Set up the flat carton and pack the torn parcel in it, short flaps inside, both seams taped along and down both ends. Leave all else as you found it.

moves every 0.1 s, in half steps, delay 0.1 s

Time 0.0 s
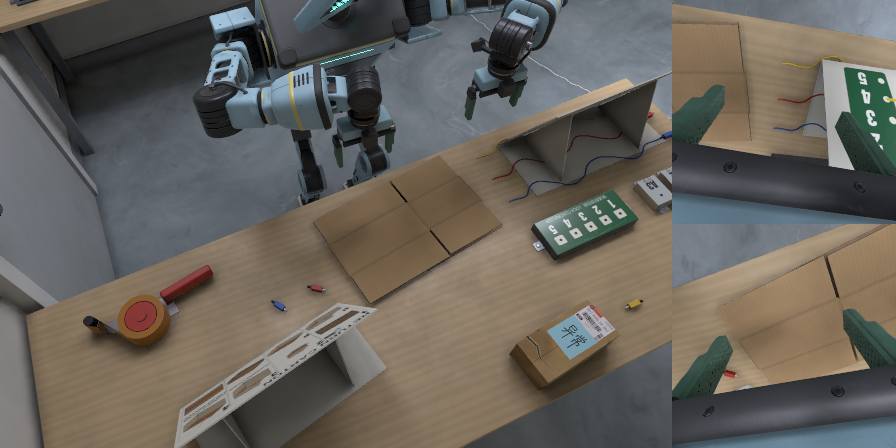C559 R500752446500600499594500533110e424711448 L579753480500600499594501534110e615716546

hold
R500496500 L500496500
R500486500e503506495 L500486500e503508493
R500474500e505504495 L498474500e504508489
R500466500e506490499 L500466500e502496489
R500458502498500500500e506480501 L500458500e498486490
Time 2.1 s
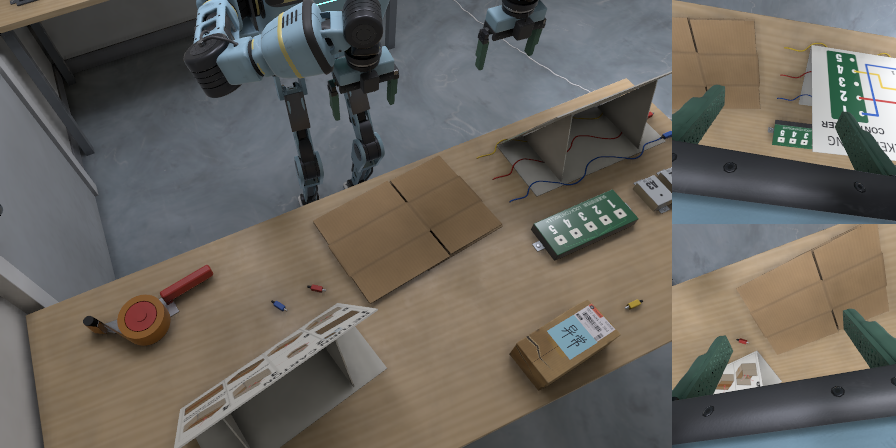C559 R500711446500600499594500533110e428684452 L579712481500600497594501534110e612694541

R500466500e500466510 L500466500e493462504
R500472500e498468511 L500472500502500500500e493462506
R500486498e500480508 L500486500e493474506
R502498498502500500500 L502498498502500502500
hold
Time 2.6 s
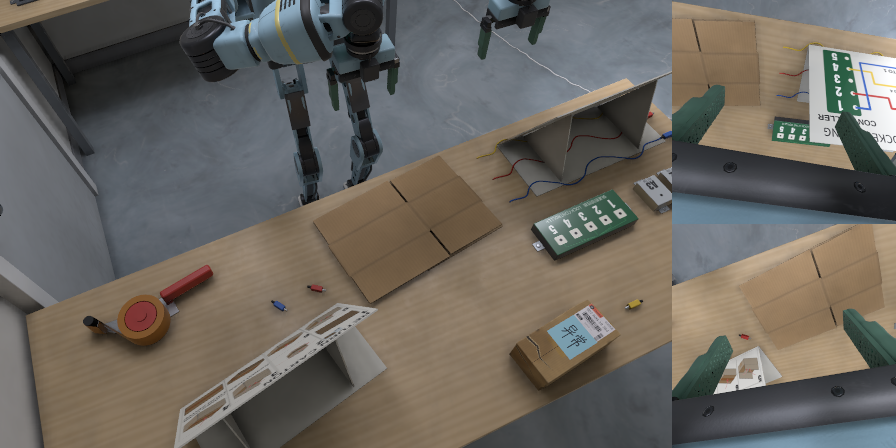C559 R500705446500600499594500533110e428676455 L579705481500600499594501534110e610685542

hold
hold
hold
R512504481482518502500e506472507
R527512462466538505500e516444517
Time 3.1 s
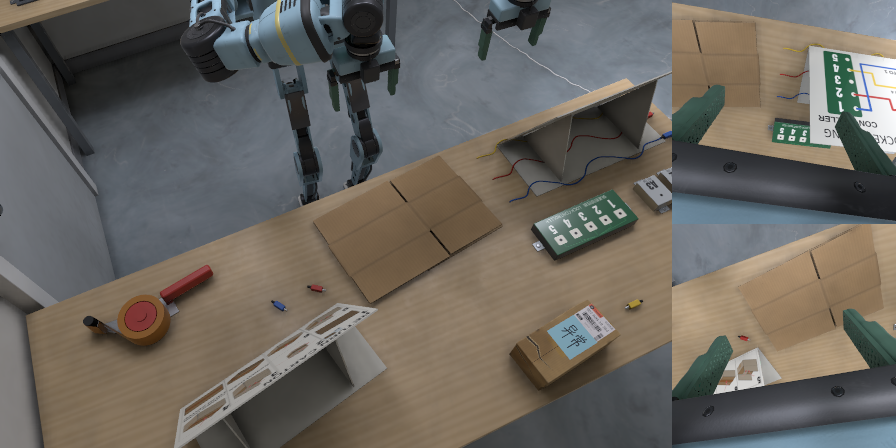C559 R501706444500600494596502528110e429675455 L579706480500600499594501534110e610685542

R532512455460546506500e531450520
R529512453458546504500e544472518
R528510456458544504500e551484518
R526510456458544504500
R528510456458546504500e565482530
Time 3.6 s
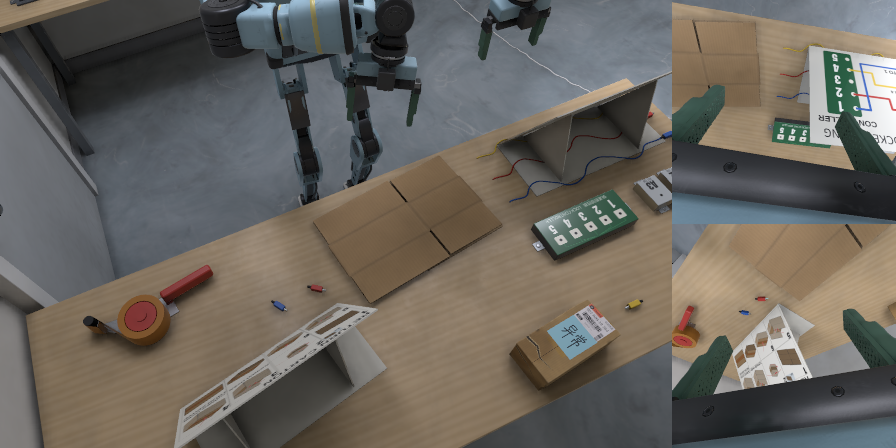C559 R509709433487592464599510488110e438667459 L579705480500600499594501534110e610685542

R525510460462542506500e570486533 L500502500
R516502476474526503500e548492523
Re518496509
hold
hold
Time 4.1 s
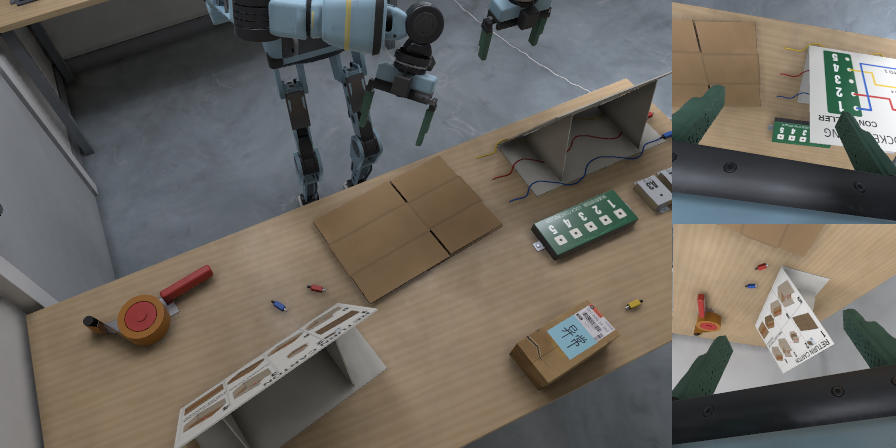C559 R513711427473581449592507462110e451665465 L579706480500600499594501534110e610685542

R493562536538504486492
R488620574578512474484
R484628593595518466500
R488598602597522464492
R492566610597528464500
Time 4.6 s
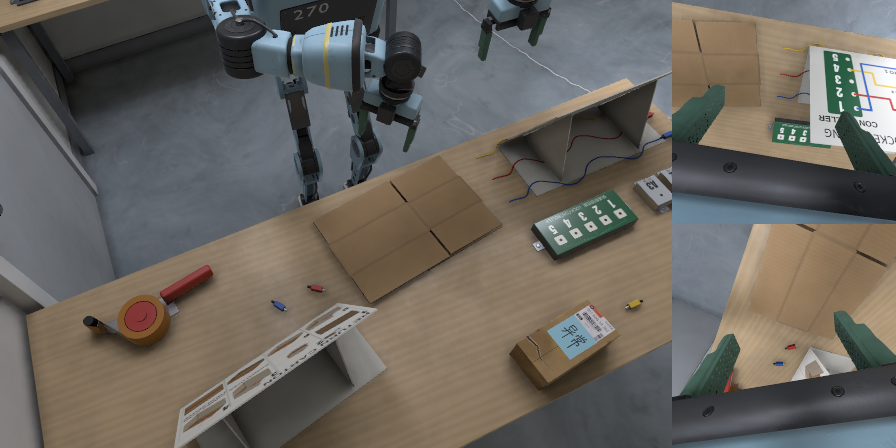C559 R510732442489599501590510458087e443678457 L579706480500600499594501534110e611685542

R495536605595532464492
R495508587595536466500
R493486567596540468492
R490464543594544471500e416596511
R493454524589548476492e420586520
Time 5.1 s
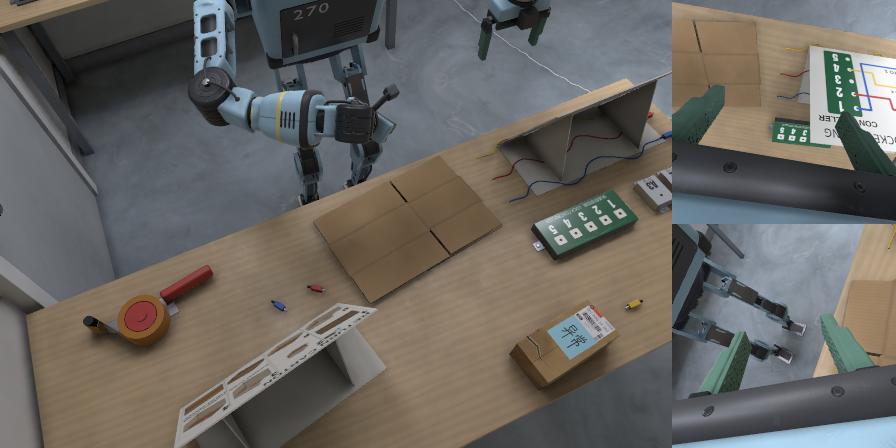C559 R509736466536554576577529443070e418712454 L579706480500600499594501534110e610685542

R526472519575554499500e445564521
R562496524562558524492
R582516530557560539500
R583524528556560546492
R573532526561560547500
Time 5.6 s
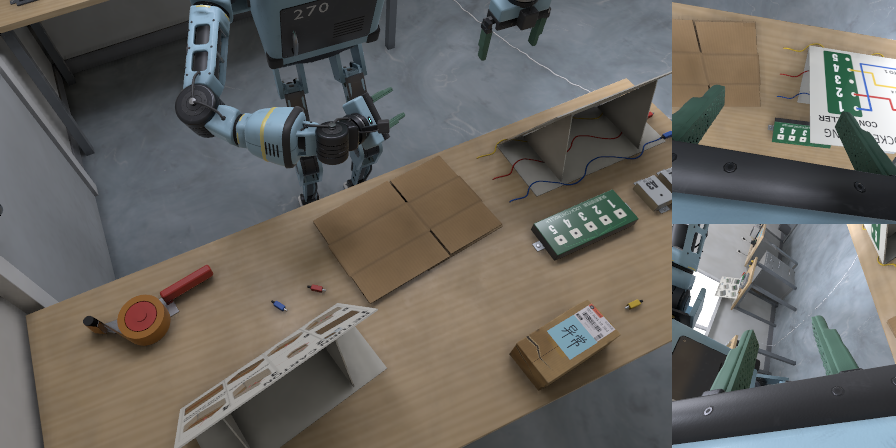C559 R524736472571522567532575442046e411723457 L579706480500600499594501534110e610685542

R562536522562560547500
R548544517564560546500
R537548513566562544500
R522556508568564541500
R509560504569566539500
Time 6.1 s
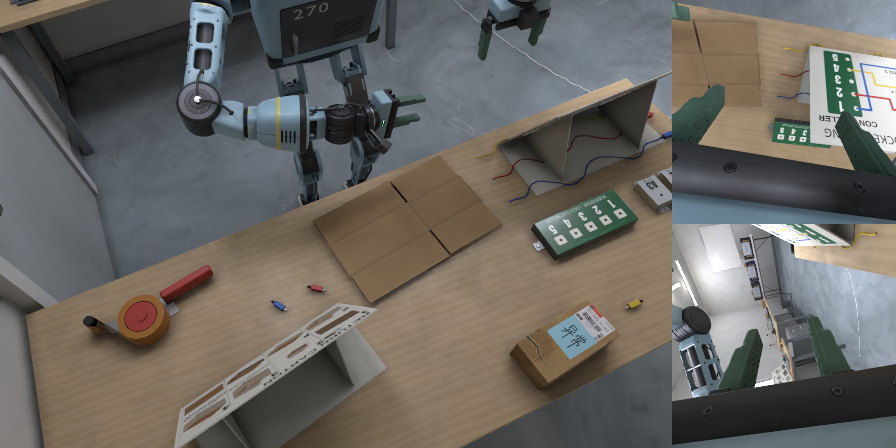C559 R536748477591525533475597497046e411717456 L579706480500600499594501534110e610685542

R492568502567566537500
R478572500564568536500e520464490
R461574498562572532500e510494498
R447576499555572532500e503516504
R445566499542568528500e507522507
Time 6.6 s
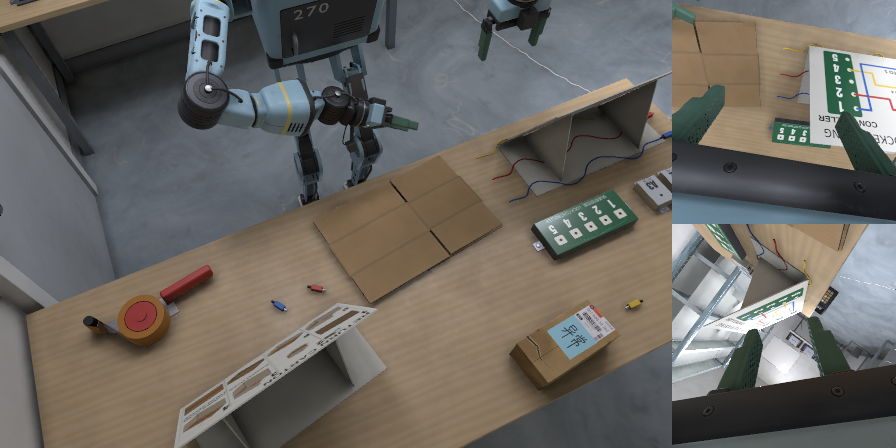C559 R529767477589545493472566569046e414712454 L579706480500600499594501534110e610685542

R451556502526562529500
R461544508508552537500
R466536515493540544500
R459526521484530550500
R444518526481522557500e596478511
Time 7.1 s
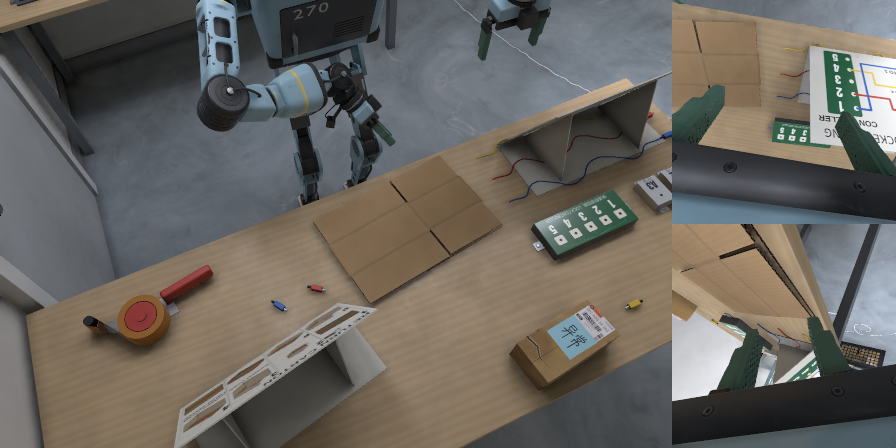C559 R516779480557572461487555582046e429713455 L579706480500600499594501534110e610685542

R429504531476516562500e597472515
R425492532474512562500e590480522
R453490520484506540500e557490517
hold
R502500500498500502500
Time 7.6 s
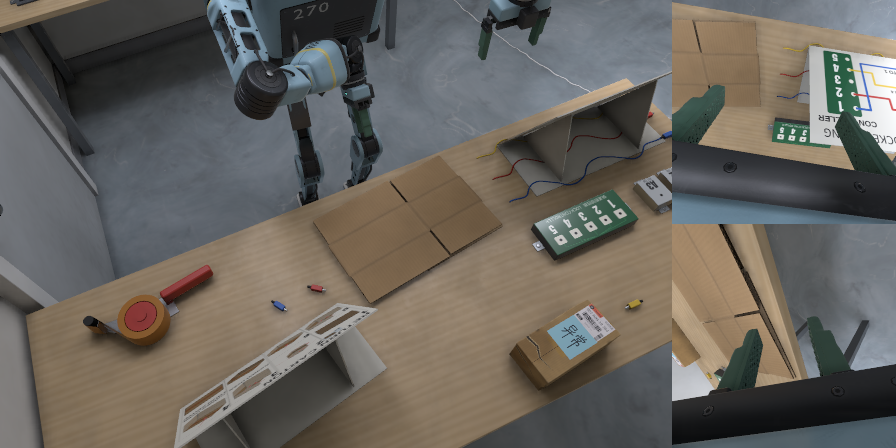C559 R502779486522581445471559576046e446709459 L579706481500600499594501534110e610685542

hold
hold
B503497502
B507491507
R499500496 B512484512
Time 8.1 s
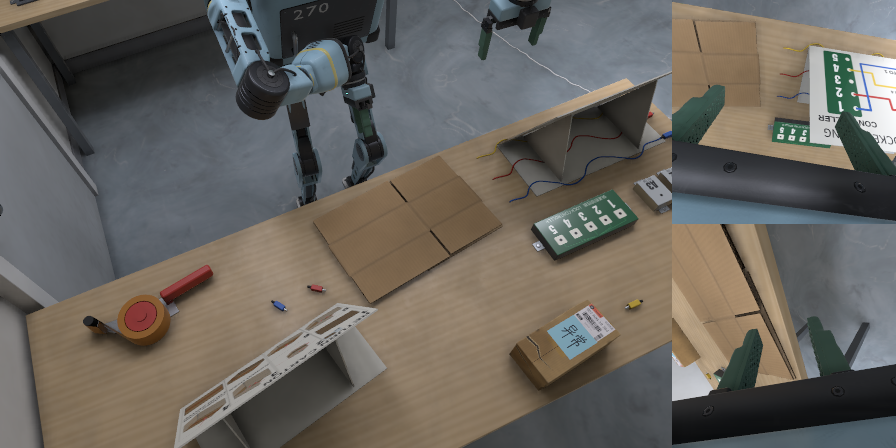C559 R503779485522581445470559575046e446709457 L579706480499600499594501535110e610685541

B517477516
B521473519
B524470521
B526467523
B527466524
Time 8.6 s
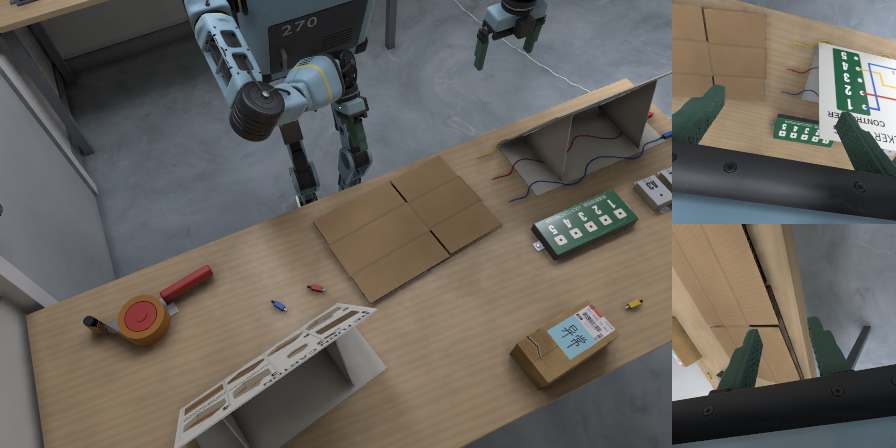C559 R499779473525581447466559573046e445709444 L575706473500600499591501541110e603685537

B526467523
B524470522
B522473520
B519477517
B514482513
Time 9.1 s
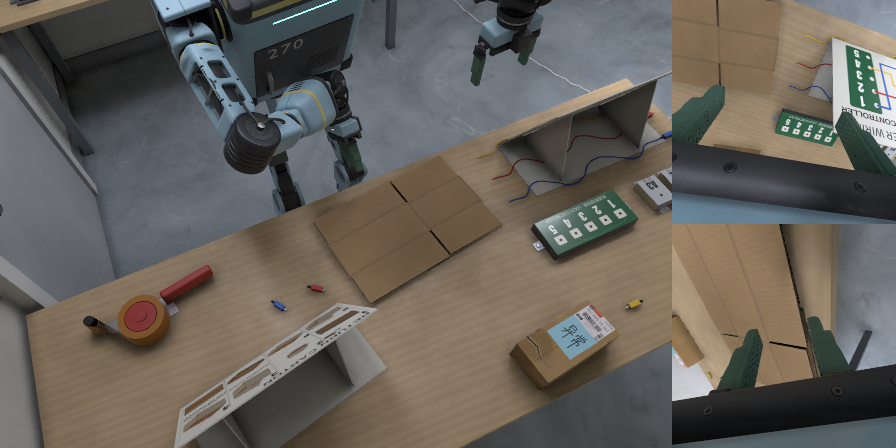C559 R496779457530581449460559570046e444709423 L572706463500600499588501548110e594685530

B509488508
B504494504
hold
hold
hold
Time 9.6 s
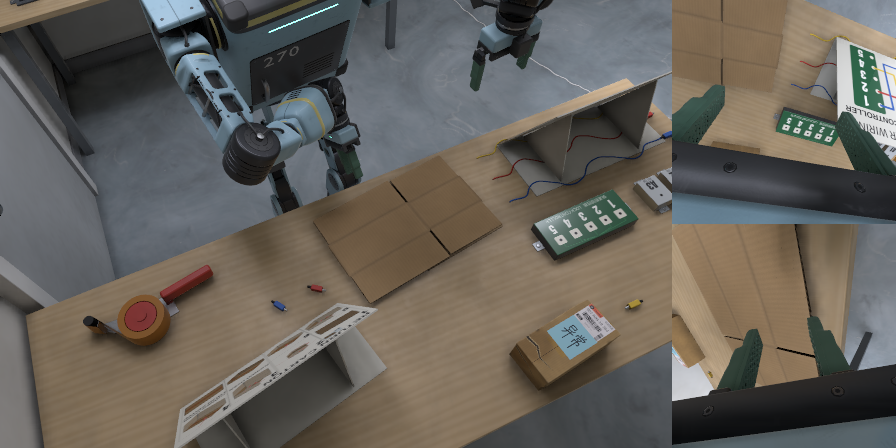C559 R495779453531581450458559569046e444709416 L571706461500600499587501550110e591685527

hold
hold
hold
hold
L472542481492500512475e502498510
L445582460485498526460e506512517
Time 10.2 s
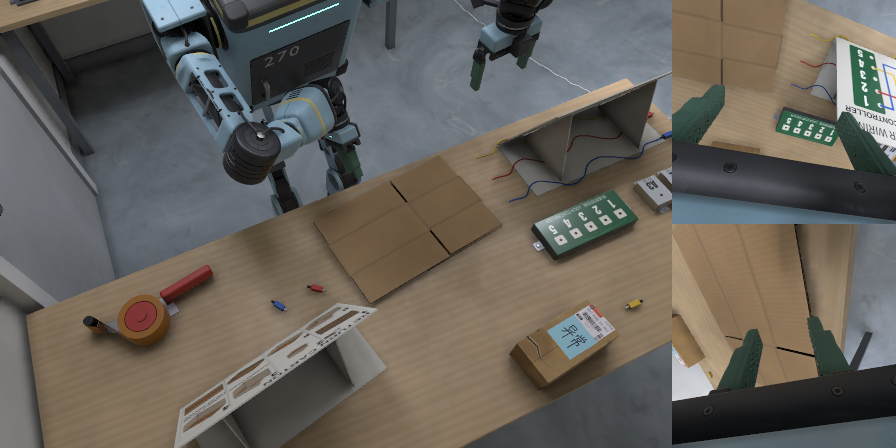C559 R495779453531581450458559569046e444709416 L570706460499600498587502550109e592685528

L436598456484498530460e507538513
L434598454482498532460e502552502
L432596455482498532463
L434594454482498530460
L434598454483498528467
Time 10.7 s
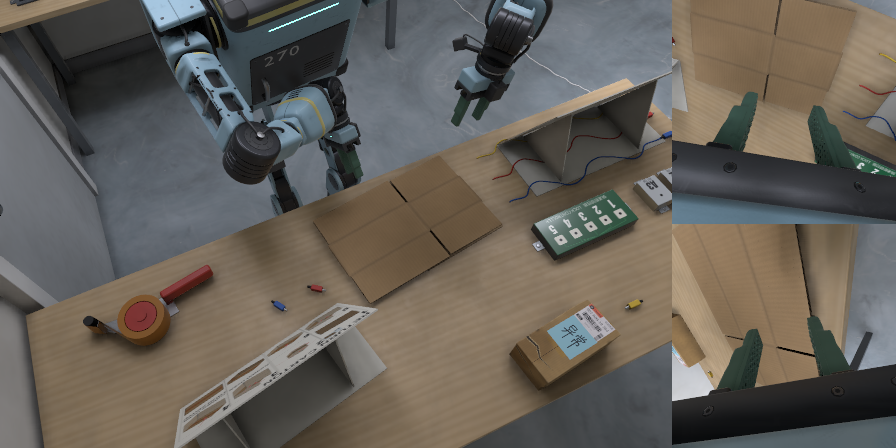C559 R495778453531581450458559569046e444709416 L555730449474595485582530549044e592695529

L433596452484498524478
L433594452488498519500e485556475
L431596453491500514500e481554465
L432596455494500509500e473554457
L434598454e465554450
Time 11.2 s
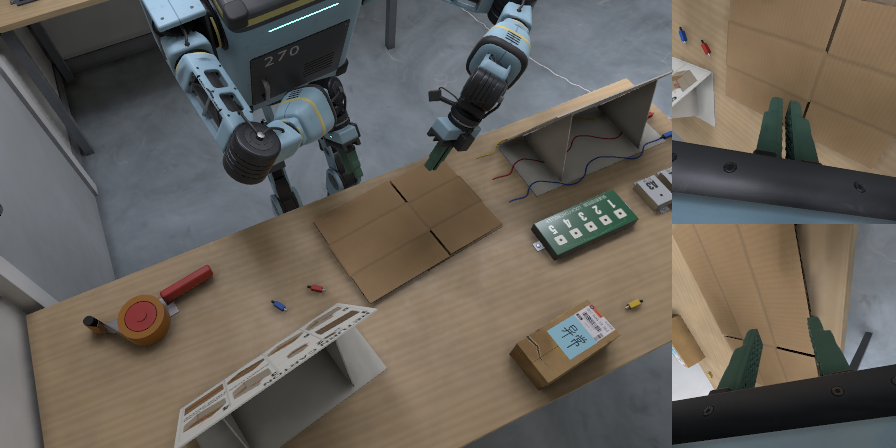C559 R495779453531581450458559569046e444709416 L535758435456586473573552545005e587714520

L433596452e458552443
L436592458e456550446
L460556473e471530467
L486520491
hold
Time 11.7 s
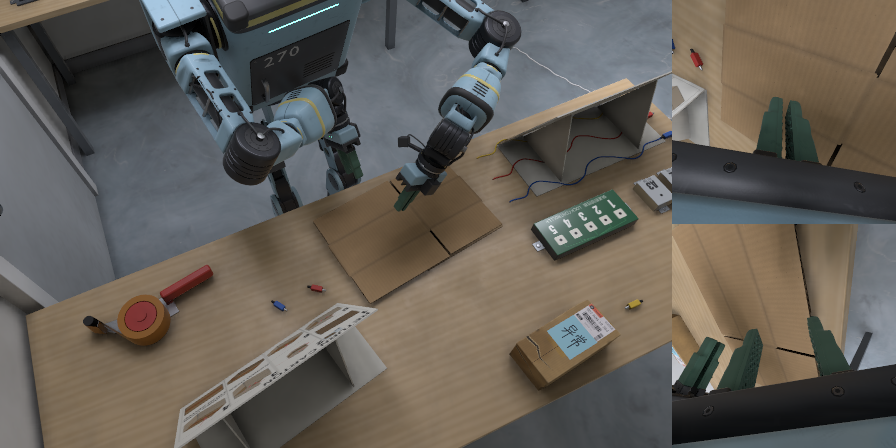C559 R495779452531581450458559569046e444709416 L521778425455585473572553545005e579723510

hold
R509536492 L500534500
R515570483500498500500 L502568498
R515576483 L502578500500498500500
R513562485500498500500 L504564499
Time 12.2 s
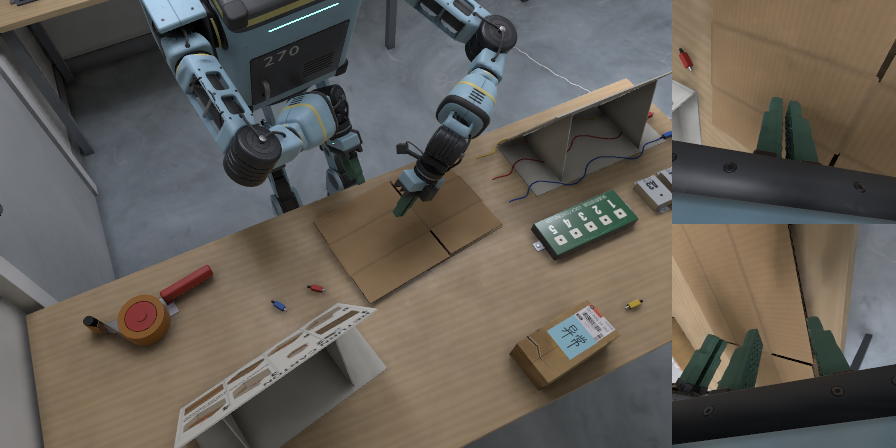C559 R497786451531581450458559569046e444713417 L521786425455585473572553545005e577727510

R508544490e501516506 L502548502
R505526493 L500532500
R502512498 L500516498
L500514500
hold
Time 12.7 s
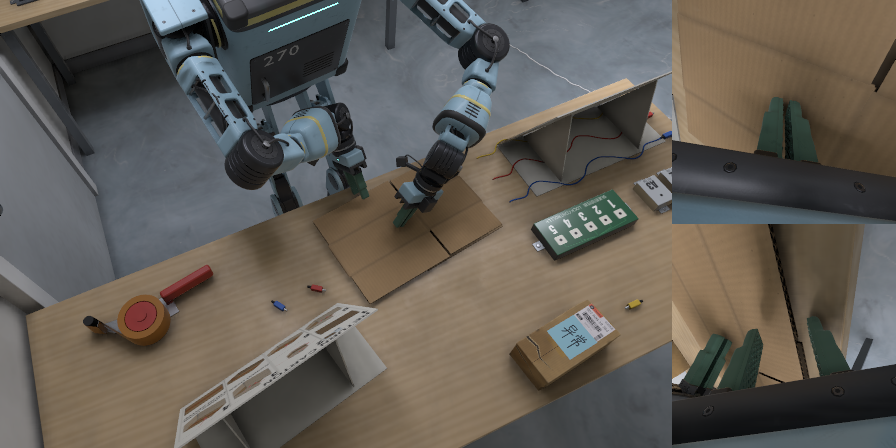C559 R499796448531581450457559568045e444718418 L522796425455585471572553545005e574732510

hold
R504506491
R511504483 L500514500
R514502477
R517500472
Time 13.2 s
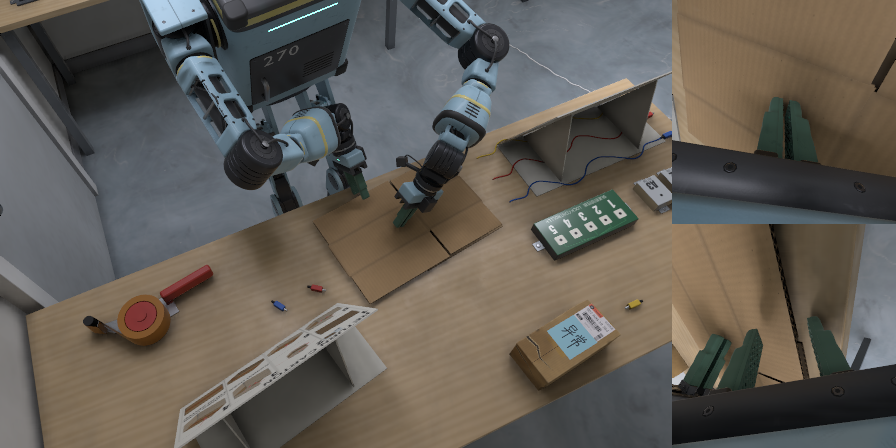C559 R499796448531582451456558569046e444717418 L522796425455585471572553545005e575732510

R512492479
R506482491
R505474493
R506466491
R510462488
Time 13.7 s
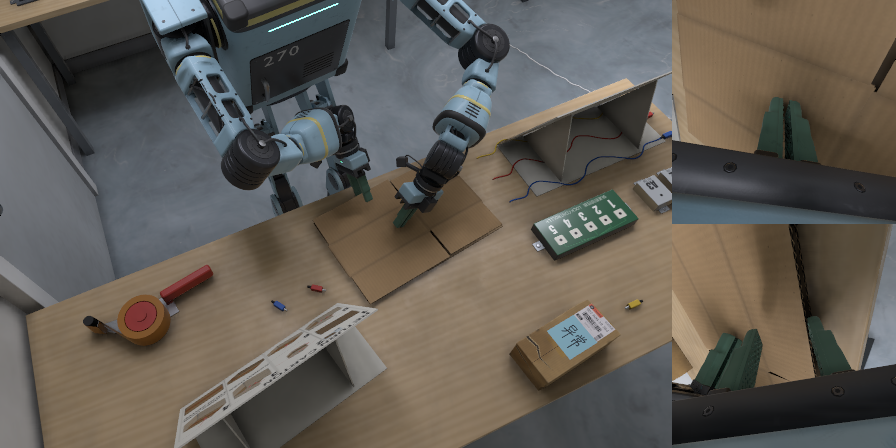C559 R501792445531581451457558569046e442714416 L522796425455585471572553545005e575732510

R511460483e500466492
R514460479
R518462476
R521472471
R522484469498500498482
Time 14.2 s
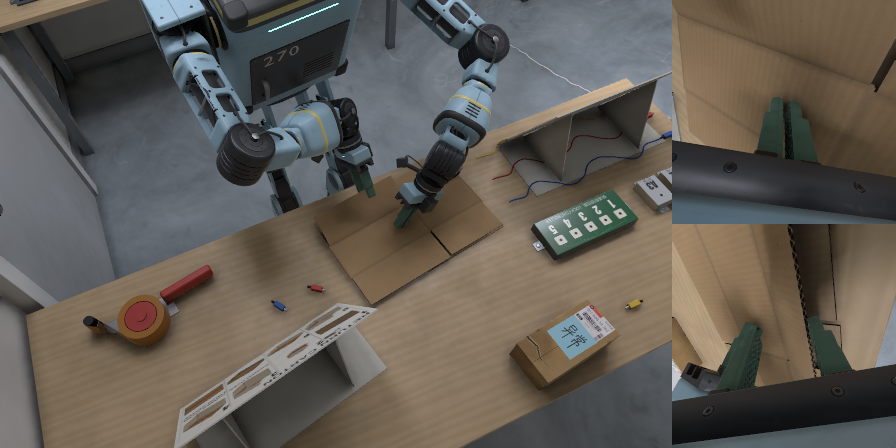C559 R503784441531582451456558569047e442707414 L522796425455584471572553545005e575732510

R519504472
R512524479498500498468
R507536486
R506536491498500498484
R505524493
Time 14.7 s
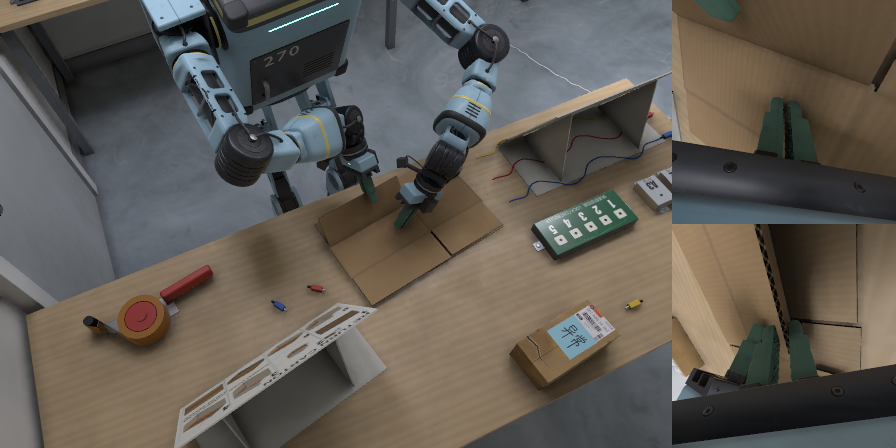C559 R506787437531581450456558568005e441710414 L523796424455584470572554545005e575732510

R503512495 L499508506502504500500
L515476513500524488500e513472495
L537436519497544476500e527444494
L555408517492552473500e532430498
R498502498505500505500 L560410525492554473500
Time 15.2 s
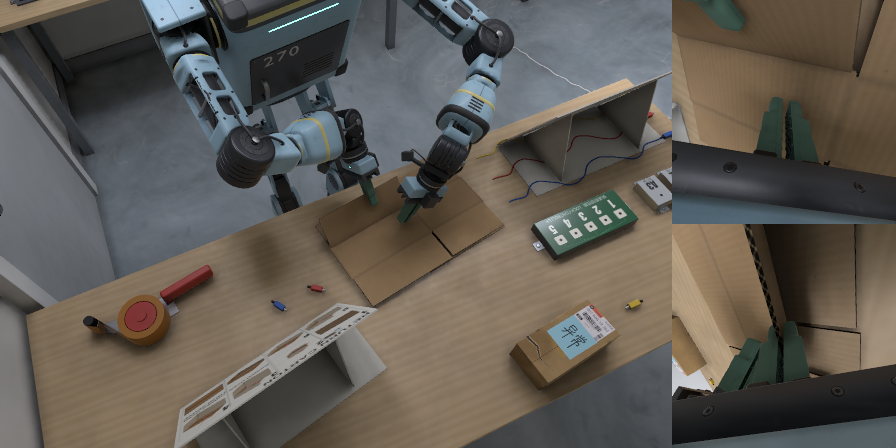C559 R507788436533579449458561567003e441710414 L526790426459588476583547531005e577726510

R498464502512500508500e494464489 L566416532494556473500
R497420505519502512500e486434482 L571424539497558474500
R499394506524500516500e480422480 L574426544497560476500
R501392504528500517500e476426484 L575426546498560478500
R504394499531500520500 L575430546502560479500
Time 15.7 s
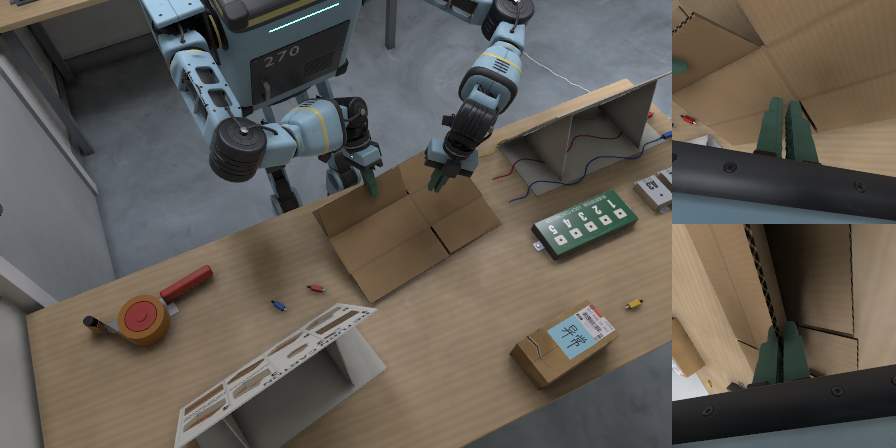C559 R507771437525588460453547575003e437695410 L546766437474596490594523475005e587708516

R509392492535500521500 L576426544502560481500
R508396490540500527500 L571428547505560483500
R510394488544500528500 L557424548505560483500
R511394485549500531500 L524420550507560482500
R511400483549500531500 L496422550509556486500e504454507
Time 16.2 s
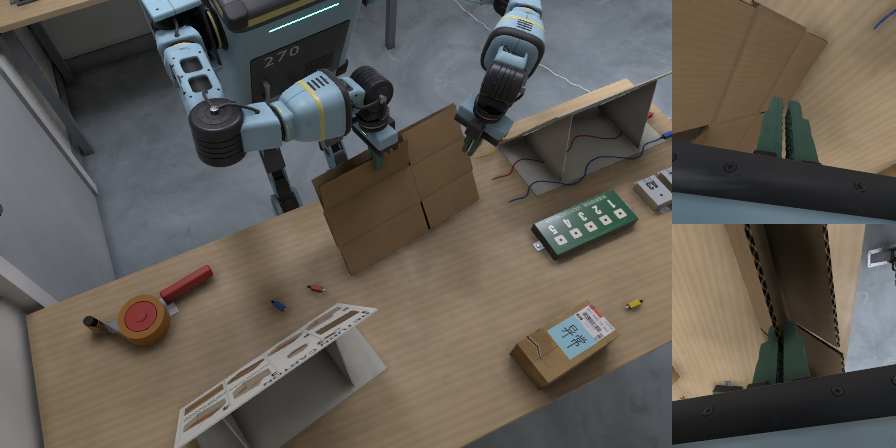C559 R509742434503600495447505584003e436684410 L563746449489599502569510429005e590696522

R506438491533500520500 L490450531506536491500
R502480498 L496482511
L498498502502502500500
hold
L498500502
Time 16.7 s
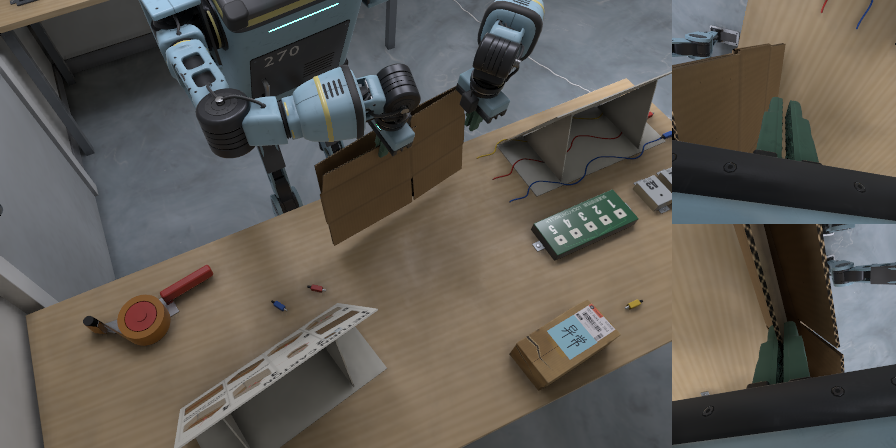C559 R510731432490598514447483583003e439682412 L562737455495600508553509416005e590692522

R500500498502502500500 L489500517500498500500
R499500496502508500500 L479500529500494502500
R496502491507522503500 L476502521505484503500
R493502483513538505500 L477502507509470506500
R492504479520548506500e479512488 L476504495510462510500
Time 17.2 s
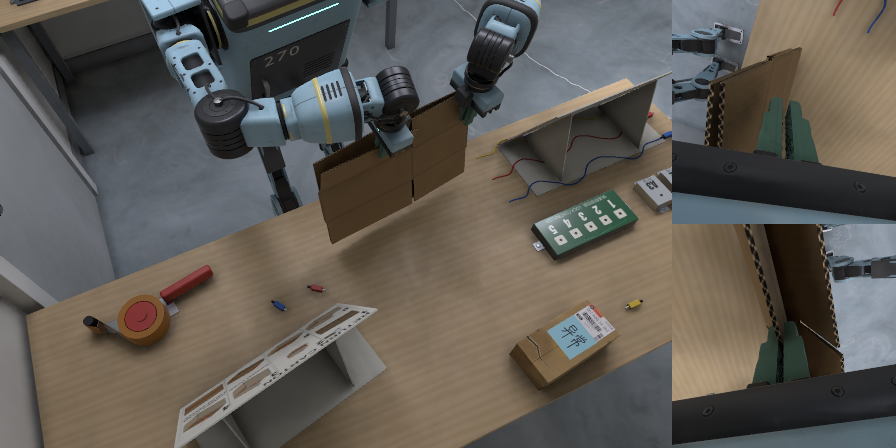C559 R509731431491598517454480587002e438683411 L558737459494599508558510419005e591692524

R494506481522556506500e471512486 L476502491510458510500
R496504489519560504500 L470502492511456512500
R497502496517560503500 L466500493509454513500
R502502502514560499500 L462502491509452513500e499502496
R507504505510562498500 L459502488507452515500e500502498
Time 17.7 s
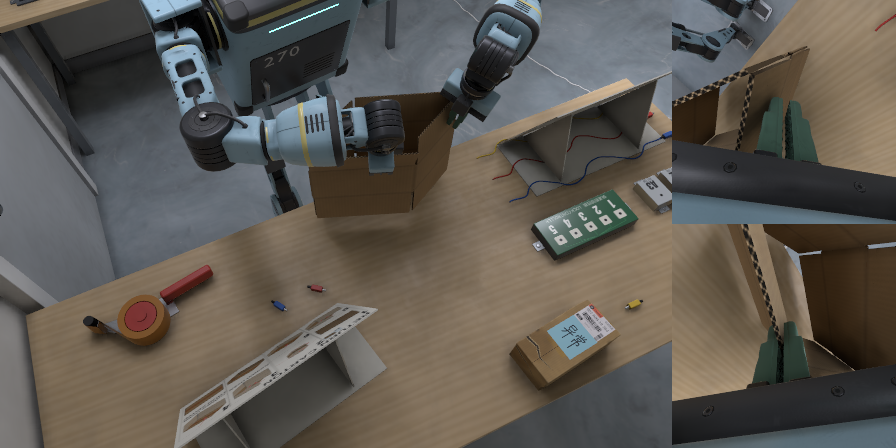C559 R508733428503592539507461592003e428688407 L550738457478597512585525453005e590694521

R511502506506564499500 L456502484505452515500e500506500
R516500507502562500500 L454500483503452516500
R520500508502562500500 L453502479503452516500
R520502506502560500500e477484497 L458502474501460514500
R501502494500542500500 L484502462499500504500
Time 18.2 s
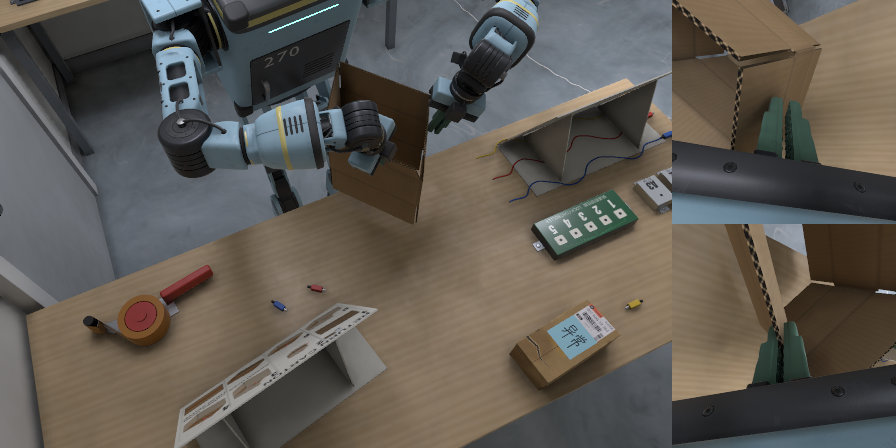C559 R511733429525591534555458572003e420686405 L538738452461592502592539495005e590696520

R478500480500520500500 L514500450496540493500
R466500474502510500500 L527500441497560484500
R466500474502508500500 L528500437494564483500
R466500474502508500500 L525502432493564483500e452480422
R467500476502510500500 L522502428491564486500e446478425
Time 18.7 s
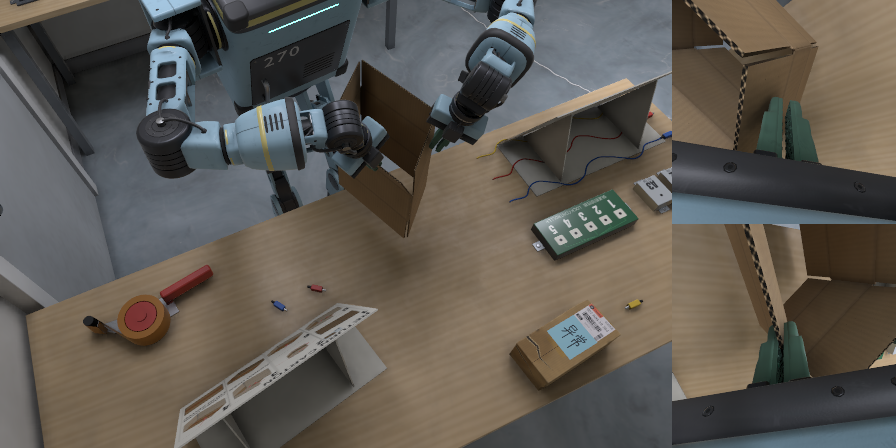C559 R506733424531591528567458562003e412685404 L541738439470595512587532463005e582695505

R469500478502510500500 L520496429489560486500
R471502477500512500500 L527492440489554488500
R476504480500516500500 L545478472492538491500
R483502487502522500500 L561460508494522493500
R491500494502532500500 L561446537497510496500
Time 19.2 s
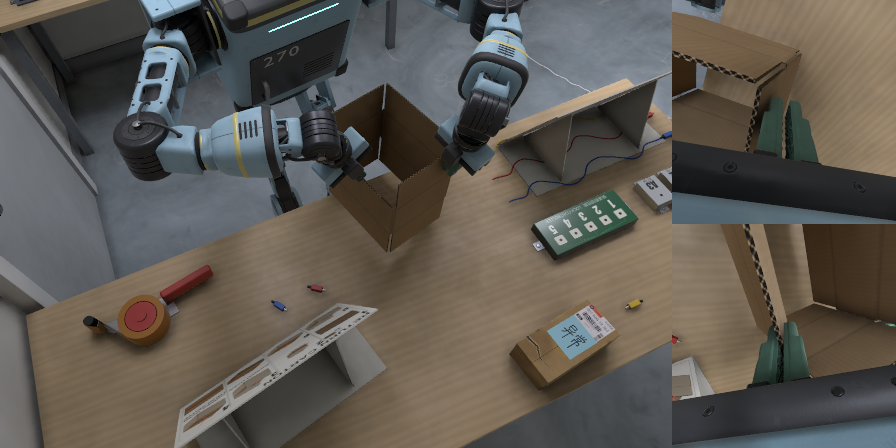C559 R497734418535591524574458552003e401686403 L550735424488598514560519422005e573689492

R495502495500542500500e480482502 L541440551e536466546
R501504494500552502500 L508434558e533452551
R503508493500556500500 L480432561e524440548
R503522495500544500500 L463440569e520442549
R503538495500526500500 L459456570e520464547
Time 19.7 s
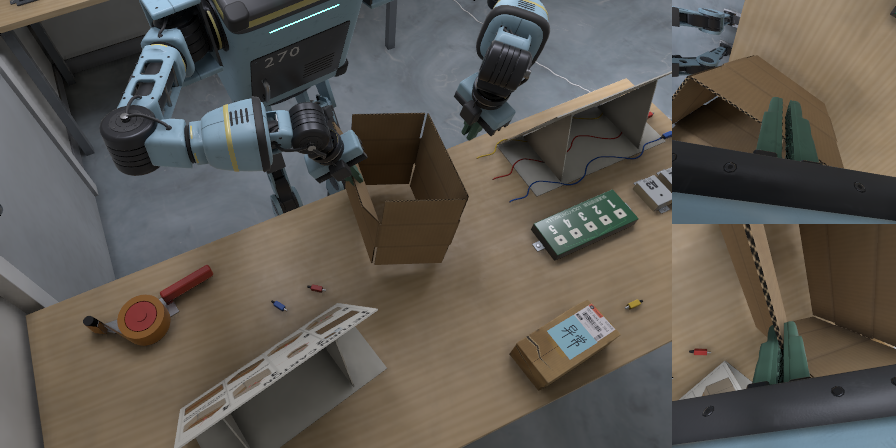C559 R497735416541591509589458520003e398682403 L555720437490599513558517420005e580679503

R503538493 L466478556e515484534
R502522487 L477492537
R501516484 L481500528
R501514484 L482502524
R500510490 L489500517
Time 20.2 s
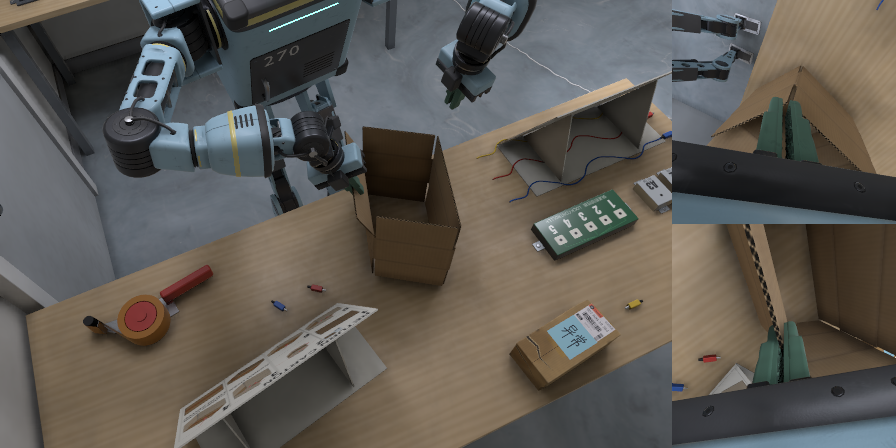C559 R498742414542591504590458510003e398684403 L546714451490599514558517420005e583674512

R499510494500502502500
hold
R499510496
hold
hold
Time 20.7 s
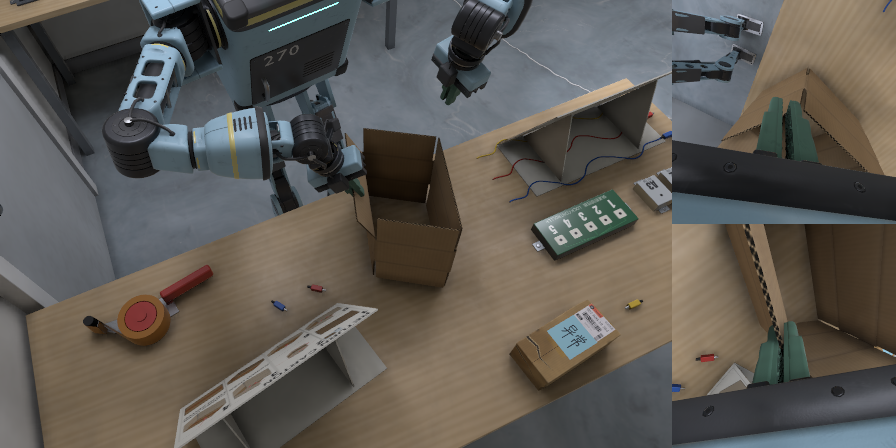C559 R498742413543590504590457509003e398684403 L545714453489598514558517420005e584674513

L501500496
hold
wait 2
R500500498500500500500
hold
hold
